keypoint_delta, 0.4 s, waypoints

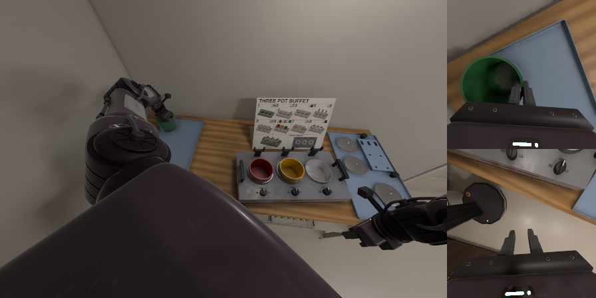R 409 545 51, 0 100 0, 94 0 35, 26. L -335 679 683, 16 97 20, 78 0 -63, 6. Base. Head 47 55. Camera 762, 0 82 57, 100 0 0

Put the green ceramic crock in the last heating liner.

R500500500 L503448498495500504505500497 B500500500
